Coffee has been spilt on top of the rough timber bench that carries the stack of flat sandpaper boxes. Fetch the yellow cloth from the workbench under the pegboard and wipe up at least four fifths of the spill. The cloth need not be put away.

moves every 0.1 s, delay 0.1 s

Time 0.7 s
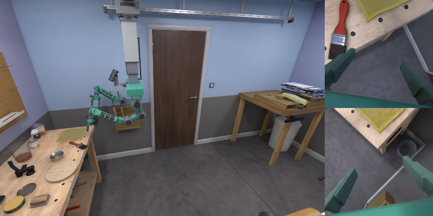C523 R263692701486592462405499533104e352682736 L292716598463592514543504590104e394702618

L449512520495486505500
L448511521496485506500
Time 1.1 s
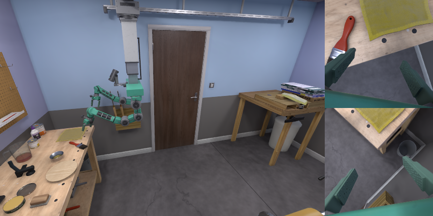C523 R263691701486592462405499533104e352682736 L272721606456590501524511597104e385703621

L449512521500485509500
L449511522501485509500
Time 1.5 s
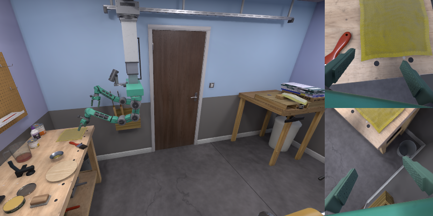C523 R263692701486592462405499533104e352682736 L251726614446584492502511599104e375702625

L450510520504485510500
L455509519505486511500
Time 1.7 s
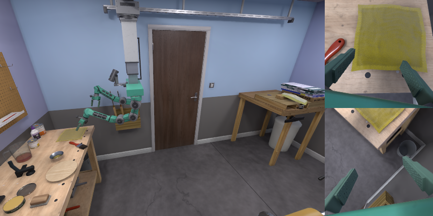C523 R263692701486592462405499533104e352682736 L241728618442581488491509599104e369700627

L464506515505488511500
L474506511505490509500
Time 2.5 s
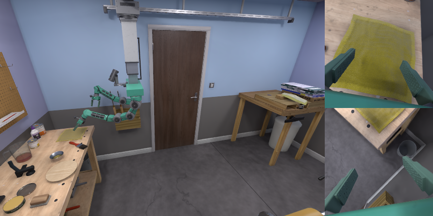C523 R263692701486592462405499532104e352682736 L229730623434574484476500597104e364698630

L499502500
L496509499
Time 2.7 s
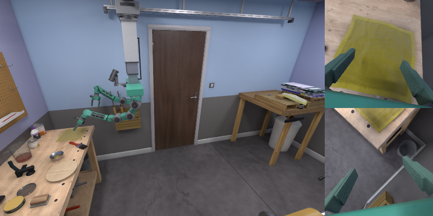C523 R263692701486592462405499532104e352682736 L229730623434574484476500597104e364698630

L491517498
L487525496
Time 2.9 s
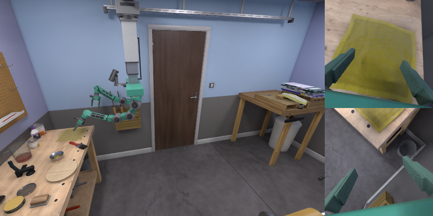C523 R263692701486592462405499533104e352682736 L228733623435574484476501597104e363698630

L485528496
L488528497
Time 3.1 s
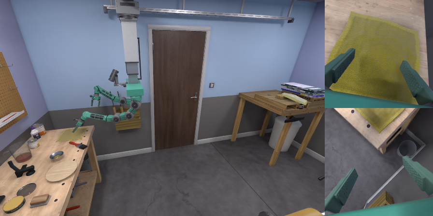C523 R263691701486592462405499533104e352682736 L225739622435574484476501597104e361697629

L492524498
L495521499
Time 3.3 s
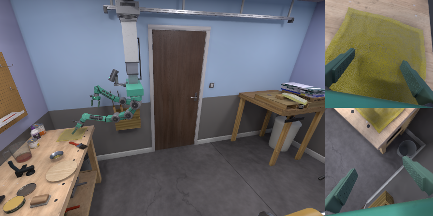C523 R263691701486592462405499533104e352682736 L223744622435574484476501597104e359696629

L497519500
L498517500
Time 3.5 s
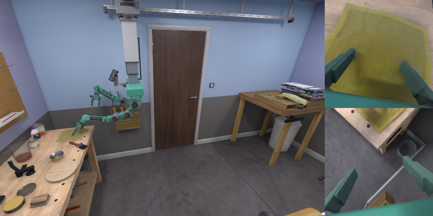C523 R263692701486592462405499533104e352682736 L222748622435574484476501597104e358696629

L499515500
L500509500
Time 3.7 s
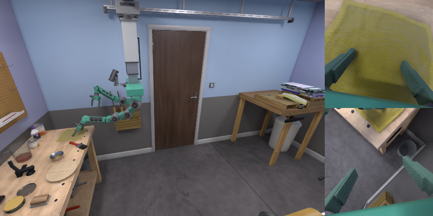C523 R263691701486592462405499533104e352682736 L221750622434573484476500597104e358696629

hold
L503508500
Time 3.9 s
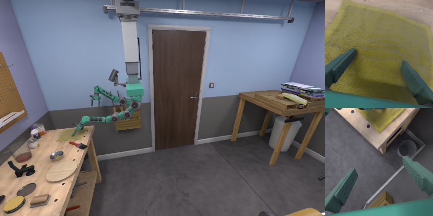C523 R263691701486592462405499532104e352682736 L221750622434573484476500597104e358696629

hold
hold
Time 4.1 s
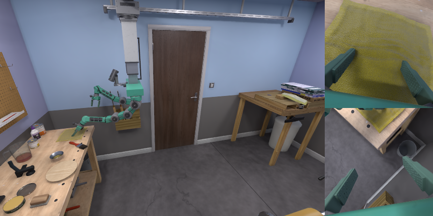C523 R263691701486592462405499532104e352682736 L221750622433573484476500597104e358696629

L503508500500500499490
L503508500500500499490
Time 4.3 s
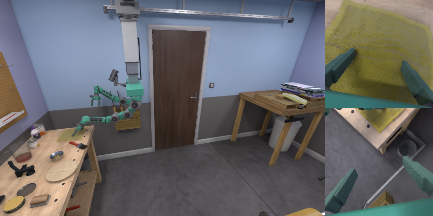C523 R263691701486592462405499532104e352682736 L221750622433573484476500597104e358696629

L503508500501500499490
hold
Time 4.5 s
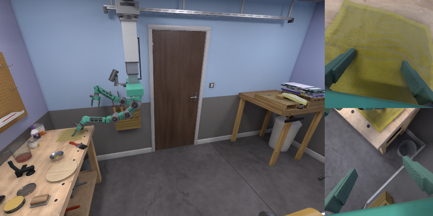C523 R263691701486592462405499532104e352682736 L221750621433572484476500597102e358696629

L503508500500500498490
L503507501500500498490
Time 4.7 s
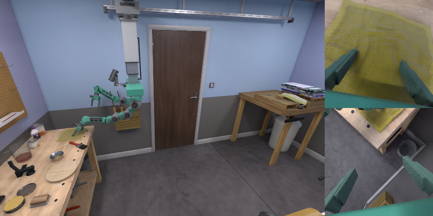C523 R263691701486592462405499532104e352682736 L221750621433573484476500597092e358696629

L503507501500500498490
L503506500501500499490
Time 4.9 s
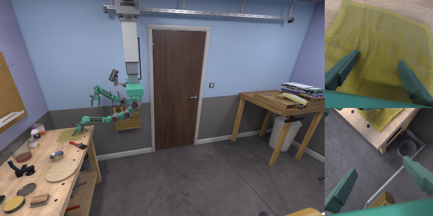C523 R263691701486592462405499533104e352682736 L221750622433573484476500597082e358696629

L502505500501500499490
L502505500500500499490
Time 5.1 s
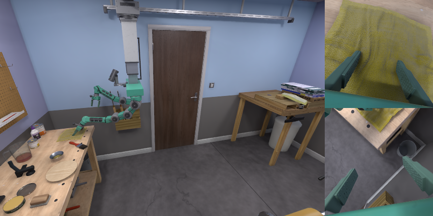C523 R263691701486592462405499532104e352682736 L221750621433573484477500597072e358696629

L502504501500500499490
L502504501500500499490
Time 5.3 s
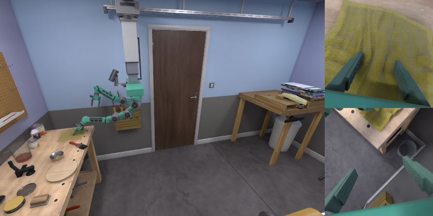C523 R263691701486592462405499532104e352682736 L221751621433573484477500597064e358696629

L502503500500500499490
L501503500500500499490
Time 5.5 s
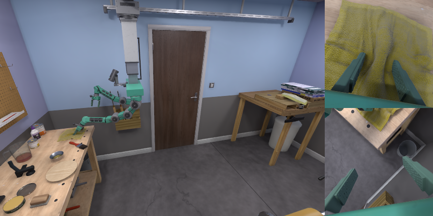C523 R263691701486592462405499532104e352682736 L221751621434573484477500597054e358696629

L501502500500500499490
L501501500500500499490
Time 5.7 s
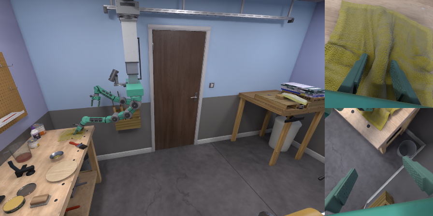C523 R263691701486592462405499533104e352682736 L222751621434573484477500597044e358696629

L501501500500500500490
L501501500500500500490
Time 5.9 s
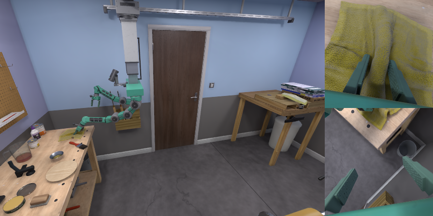C523 R263691701486592462405499532104e352682736 L222751621434574484477500597034e358696629

L500500500500500500490
L500500500500500500490
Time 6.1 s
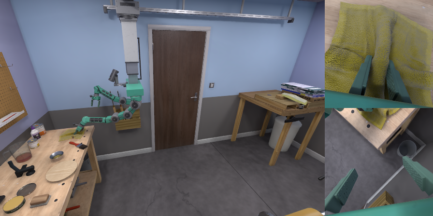C523 R263691701486592462405499532104e352682736 L222752621434574484477500597024e358696629

L500500500500500500490
L500500500500500500490
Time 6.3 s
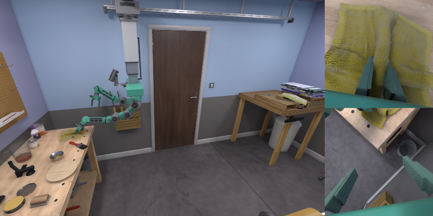C523 R263692701486592462405499532104e352682736 L222752621434574484477500597012e358696629

L500499500500500500492
L500499500500500500494
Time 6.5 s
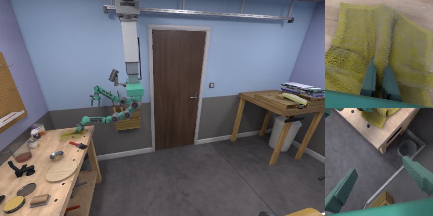C523 R263691701486592462405499532104e352682736 L222752621434574484477500597009e358696629

L500500500500500500495
hold
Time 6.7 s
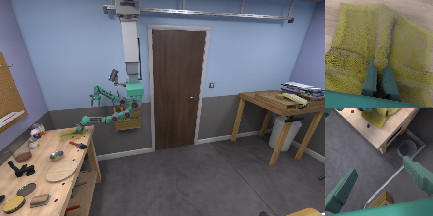C523 R263692701486592462405499532104e352682736 L222752621434574484477500597007e358696629

hold
hold
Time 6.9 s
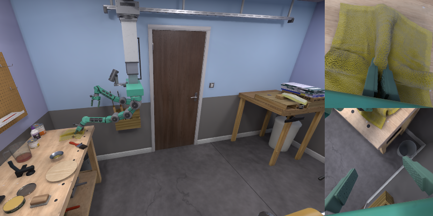C523 R263691701486592462405499532104e352682736 L222752621434574484477500597007e358696629

L501494499500499500500
L502483496500498500500
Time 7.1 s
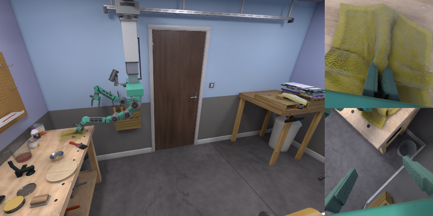C523 R263692701486592462405499532104e352682736 L222751621434574484476500597007e358696629

L504468493500497500500
L506456489500495500500
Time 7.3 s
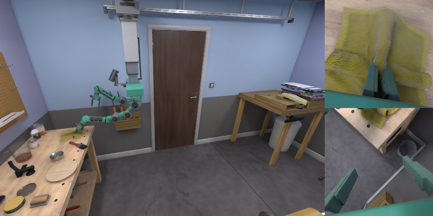C523 R263691701486592462405499532104e352682736 L223745620435574482474500597007e359696629

L508449486501494499500
L510445482500494499500
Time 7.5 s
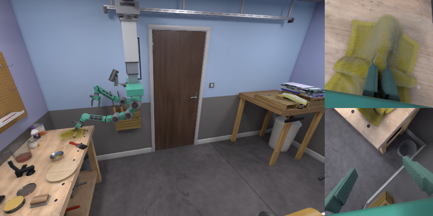C523 R263692701486592462405499532104e352682736 L224735618435574480470500596007e360696629

L511445479500494499500
L514447476500494499500
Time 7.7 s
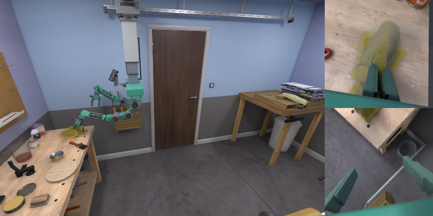C523 R263691701486592462405499532104e352682736 L227724614436574478467500594007e360694628

L516448473500494500500
L518450470500494500500
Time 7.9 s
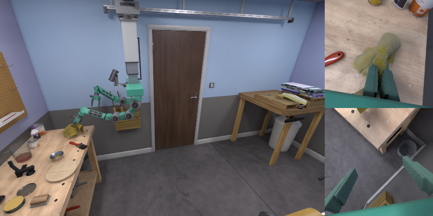C523 R263691701486592462405499532104e352682736 L230714608437574475463500593006e361692626

L520454467500493499500
L521456465500493499500
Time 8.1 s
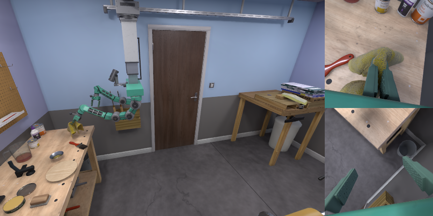C523 R263692701486592462405499532104e352682736 L234704602439574473459500591006e361691624

L523459461500493499500
L524461459500494499500
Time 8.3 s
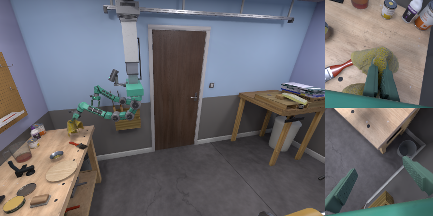C523 R263691701486592462405499532104e352682736 L238696595440574470455500589006e361689622

L525465458500494499500
L527468456500494500500
